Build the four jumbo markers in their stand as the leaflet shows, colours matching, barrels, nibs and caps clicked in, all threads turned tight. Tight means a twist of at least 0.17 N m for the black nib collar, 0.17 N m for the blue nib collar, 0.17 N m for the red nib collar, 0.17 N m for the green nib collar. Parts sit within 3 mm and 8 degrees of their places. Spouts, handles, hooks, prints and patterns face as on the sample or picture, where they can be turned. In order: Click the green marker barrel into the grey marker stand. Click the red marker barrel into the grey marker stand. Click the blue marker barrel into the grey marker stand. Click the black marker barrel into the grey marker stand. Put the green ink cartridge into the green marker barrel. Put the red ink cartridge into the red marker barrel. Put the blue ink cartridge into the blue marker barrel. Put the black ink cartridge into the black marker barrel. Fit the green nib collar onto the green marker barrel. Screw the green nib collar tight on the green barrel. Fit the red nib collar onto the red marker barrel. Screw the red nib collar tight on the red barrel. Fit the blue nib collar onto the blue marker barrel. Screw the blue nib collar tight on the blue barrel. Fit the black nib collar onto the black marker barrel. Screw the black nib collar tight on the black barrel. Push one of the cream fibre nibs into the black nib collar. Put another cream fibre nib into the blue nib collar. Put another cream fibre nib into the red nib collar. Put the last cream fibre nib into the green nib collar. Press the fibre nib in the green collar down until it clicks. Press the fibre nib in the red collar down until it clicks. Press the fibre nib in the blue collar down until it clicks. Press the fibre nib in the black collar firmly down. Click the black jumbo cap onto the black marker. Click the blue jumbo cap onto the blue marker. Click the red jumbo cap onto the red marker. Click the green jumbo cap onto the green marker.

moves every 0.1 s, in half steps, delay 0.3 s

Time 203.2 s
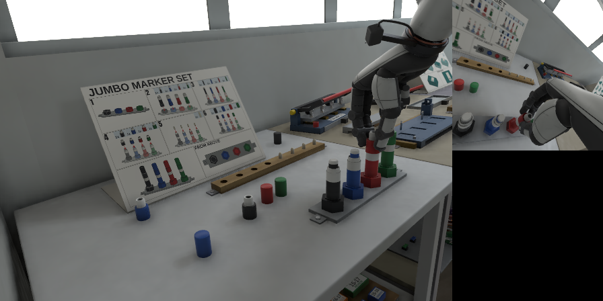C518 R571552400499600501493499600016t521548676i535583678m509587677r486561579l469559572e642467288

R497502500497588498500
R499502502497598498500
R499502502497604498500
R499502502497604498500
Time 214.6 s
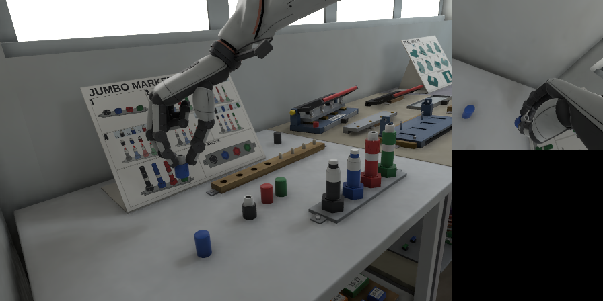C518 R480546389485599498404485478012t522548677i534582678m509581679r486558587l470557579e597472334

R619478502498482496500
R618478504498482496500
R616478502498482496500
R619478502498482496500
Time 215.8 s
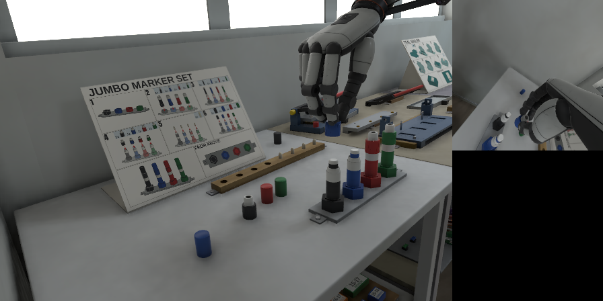C518 R552534390486599494415485449012t522548677i534582678m509581679r486558587l470557579e622464320

R507504500500498497500
hold
hold
hold
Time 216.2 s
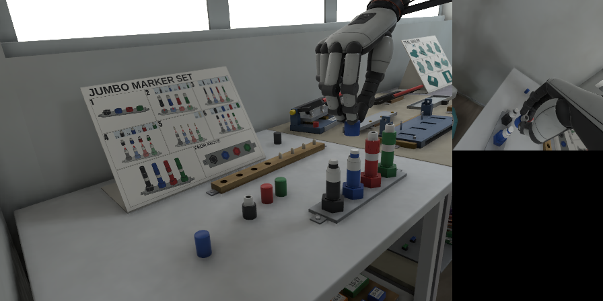C518 R557535390487599493416486448012t522548677i533582678m509581679r486558587l470557579e622464320

R502508497501500498500
R504518498502500497500
R507532498505500496500
R510542497509500494500
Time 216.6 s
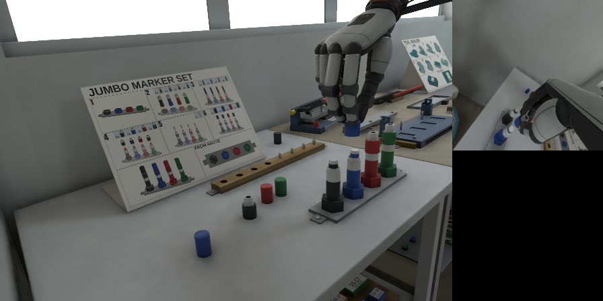C518 R557536390489599493416487447012t522548677i533582678m509581679r486558587l470557579e622464320

R505538496
R502530497
R501522498502500501500
R503512500
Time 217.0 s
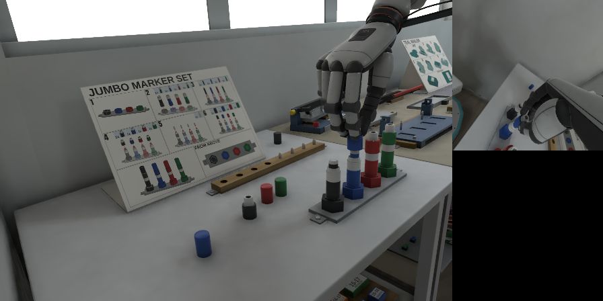C518 R558544390492600498416492447012t522548677i533582678m509581679r486558587l470557579e622464319

R503508500
Rt500509498i500497499m500494498
Rt500511497i500496498r500500499l500500499
hold
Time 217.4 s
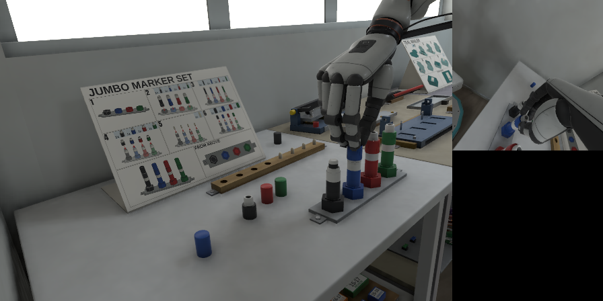C518 R558547390491600498416492447012t522548677i533582678m509581679r486558587l470557579e622464319

Rt500509498i499497499m499495498r500501499
Rt500503499i499499500m500498499r500501500
Rt500499500i500501500m500501500r500500501l500500501
Rt500498500i500501500
Rt500498500i500502500m500502500
Rt500497500i500503500m500503500l501500500
Rt500494500i500506500m500508500r500500501l501500501
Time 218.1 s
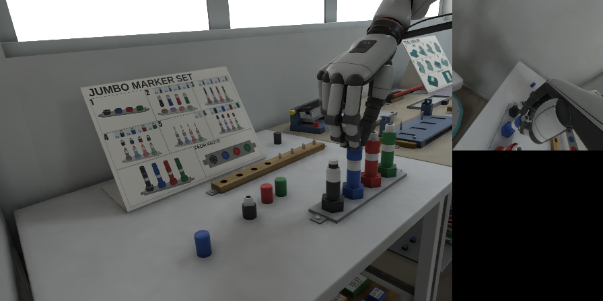C518 R558547390491600498416492447014t522547677i534583678m509582679r486558587l469557579e622464319

Rt500489500i500513501m500516500r500500503l501500502
Rt500493500m500512500l501498504
Ri500505500m500505500r500500503
Rr500500503l500500502
Rt499501500r500499502l500500502
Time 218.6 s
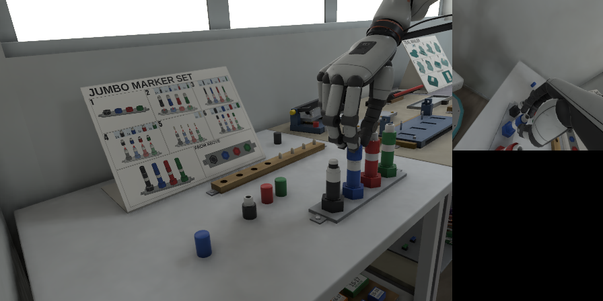C518 R558548390491600498416492447029t522540677i534591678m509591678r486558589l469557580e622464319

R501498498500498500500m500499500r500499502
R500498500501490498500
R500502500501476496500
R500506500503456492500
R500508500504440491500
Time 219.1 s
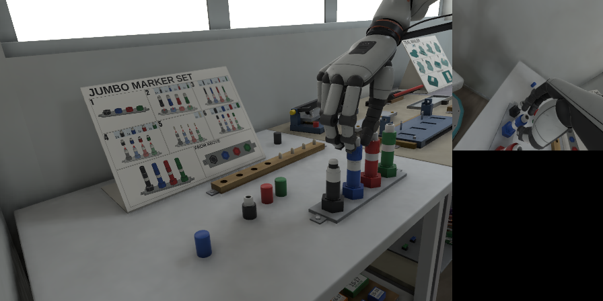C518 R558548390492600498417492445037t521537677i534595678m509596678r486557593l469555584e622464320

R498510499504442491500
R498510499503456492500
R500506500501476496500
hold
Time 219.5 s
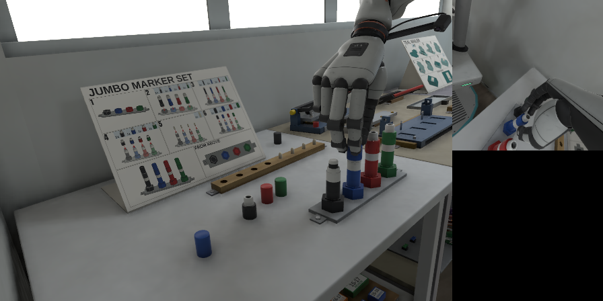C518 R558549390497600500440498420037t521538677i534596678m509596678r486557594l469555585e616466329

hold
hold
R501498498
hold
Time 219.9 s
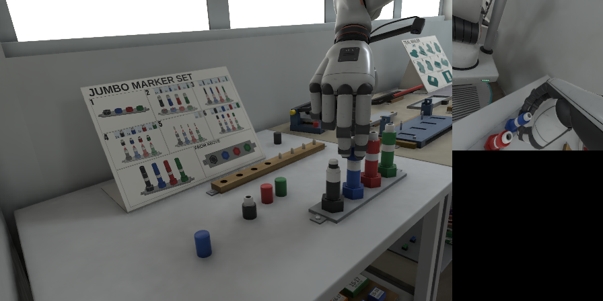C518 R558550390500600500454500411037t521538677i534596678m509596678r486557594l469555585e614467332

R500498497
hold
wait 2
Rt500506500i500496500m500494500
hold
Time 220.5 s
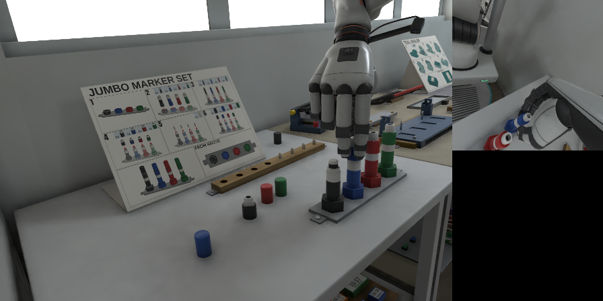C518 R558550390500600500453500412037t521538677i534596678m509596678r486557594l469555585e614467332

Rt500505500i500496500m500494500
Rt500505500i500496500m500494500
Rt500505500i500496500m500494500
Rt500505500i500495500m500494500
Rt500500499i500495500m500499499
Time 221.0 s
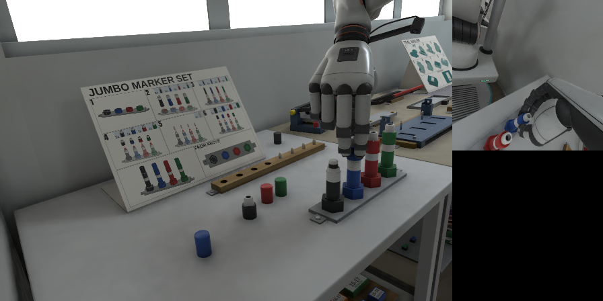C518 R558550390500600500453500412023t521544677i534590678m509588678r486557594l469555585e614467332

Rt500503499i500499500m500497499
Rt501511497i499498499m500494497r500500499l501500499
Rt502518496i499495498m499491497r500500496l501501496
Ri499494498
Rr500500496l501501496
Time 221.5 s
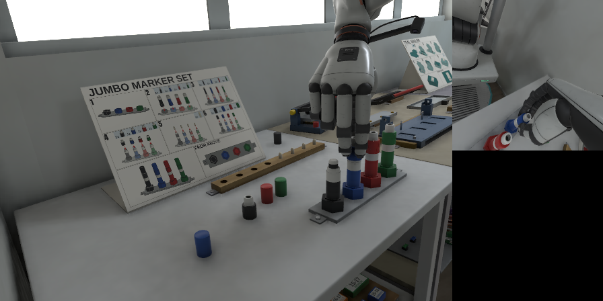C518 R558550390500600500453500412019t521545677i534587678m509585679r486557594l469555585e614467332

R502500497500510500500t501515495m500491496r500500496l501501496
R502500497500526500500r500500496
R504500498500548500500t501516495i499494498r500501496l500501497
R504500498502578501500t502519495i499493498m499490496r500501496l500501497
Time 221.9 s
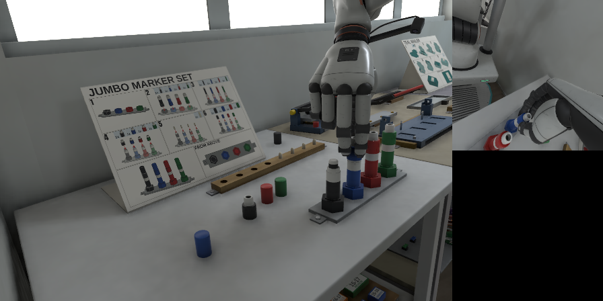C518 R558550390500600500453500412017t521547677i534587678m509585679r486557589l470556580e614467332

R504500498502594501500t502521493i499491497m499489495r499501496l500501497
R505500496502594501500r499501497l500501497
R504500495502590501500r499501497
R504500495503582502500r500502498l500501498
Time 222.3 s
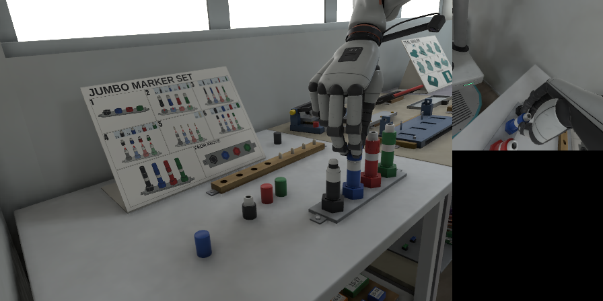C518 R558550390501600500419501442017t521547677i534586678m509585678r486558583l470558575e622464319

R502500497504572501500
R501500496504568501500
R501500496504562501500m500489496r499502499
R502500497502552501500
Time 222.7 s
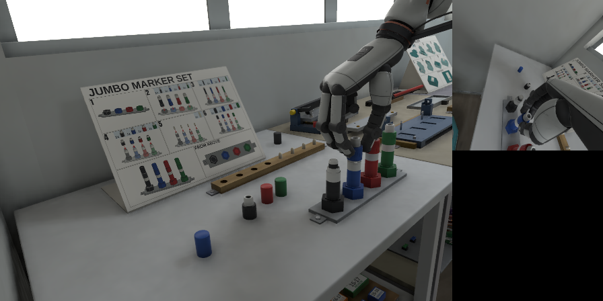C518 R558550390501600499400501503016t521547676i534586677m509584678r486559580l469559572e629463300

R501502498502548501500
R501502498503546500500
R501502496501544498500
R500502497501544498500
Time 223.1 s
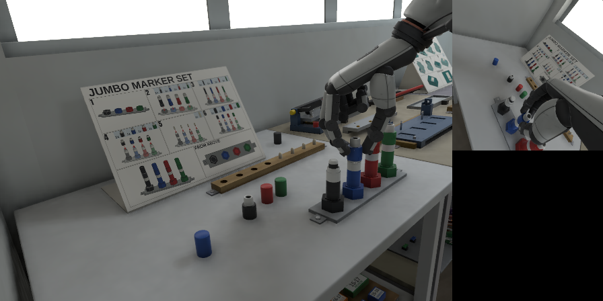C518 R558550390500600500409500542016t521547676i534586677m509585678r485561579l469560572e635465290

R500502497501542498500
R500502497501542498500
R501502498501542498500
R501502498500542500500
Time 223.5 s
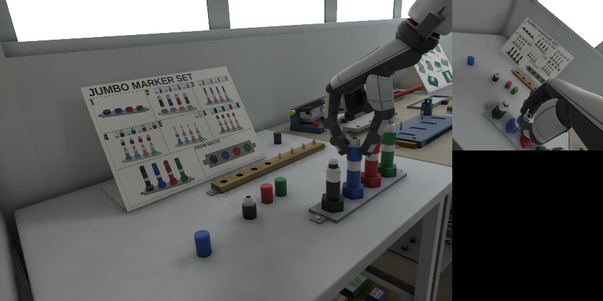C518 R558550389500600500432500573016t521547676i534586677m509585678r485561579l469560572e642467285

R500502497500544500500
R498502499500550497500
R498502499500554497500
R500502500501556498500
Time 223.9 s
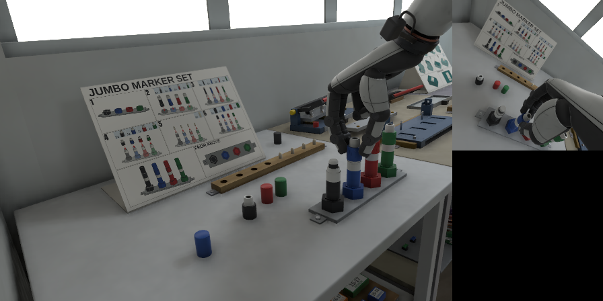C518 R558550389499600500454500589016t521547676i534586677m509585678r485561579l469560572e645468286

R500502500500562497500
R497502500498580499500
R497502500498596499500
R498502503498606496500
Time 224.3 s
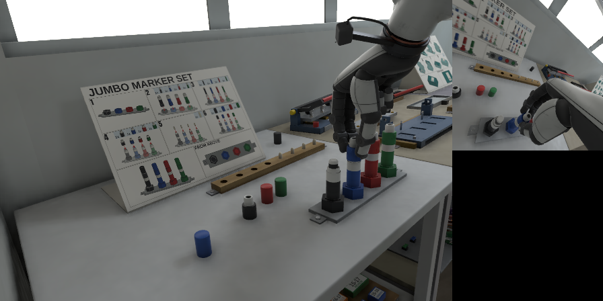C518 R558550389499600501499499600016t521547676i534586677m509585678r485561579l469560572e643465295

R498502503498610496500
R499502502497610498500
R499502502497612498500
R500502503497612498500
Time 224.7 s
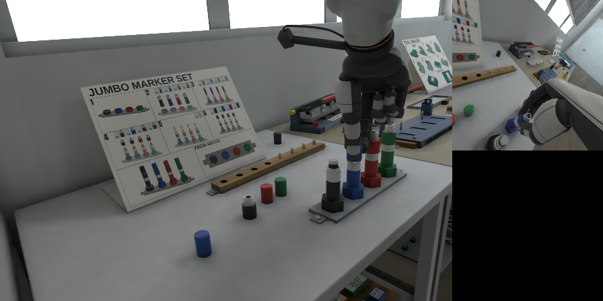C518 R557550389499600501559500581016t521547676i534586677m509585678r485561579l469560572e629463306

R500502503498612499500
R500502503497612500500t503521494i498491497
R502502504497612500500
R503502502497612500500
